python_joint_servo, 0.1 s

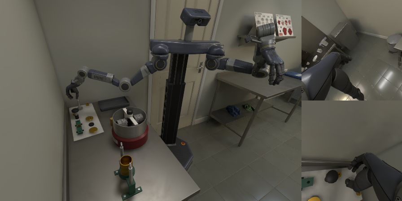R joints 88 60 4 46 -12 -69 12, 68 -857 188, 0 1 -100, -23 -97 0, 27, tips 15 26 124, 24 68 125, 6 68 125, -10 40 66, -21 39 60. L joints 47 95 -39 94 70 -113 35, 488 251 499, 0 0 -100, -100 0 0, 96, tips 15 12 123, 21 -106 124, 4 -106 125, -13 -107 122, -28 -104 102. Torso joints 648. Base. Camera 1101 -406 734, -86 12 -49, 12 99 4
right.servo_j([1.543, 1.039, 0.077, 0.796, -0.201, -1.205, 0.211])
right.gripper.move(0.027)
right.move_thumb(0.015, 0.026, 0.124)
right.move_index(0.024, 0.068, 0.125)
right.move_middle(0.006, 0.068, 0.125)
right.move_ring(-0.010, 0.040, 0.066)
right.move_little(-0.021, 0.039, 0.060)
left.servo_j([0.825, 1.657, -0.681, 1.635, 1.226, -1.968, 0.605])
left.gripper.move(0.096)
left.move_thumb(0.015, 0.012, 0.123)
left.move_index(0.021, -0.106, 0.124)
left.move_middle(0.004, -0.106, 0.125)
left.move_ring(-0.013, -0.107, 0.122)
left.move_little(-0.028, -0.104, 0.102)
torso.move(0.648)
base.move(0.000, 0.000, 0.000)

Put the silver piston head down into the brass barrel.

right.servo_j([1.619, 1.068, 0.097, 0.680, -0.194, -1.109, 0.174])
right.move_index(0.023, 0.068, 0.125)
right.move_ring(-0.010, 0.041, 0.066)
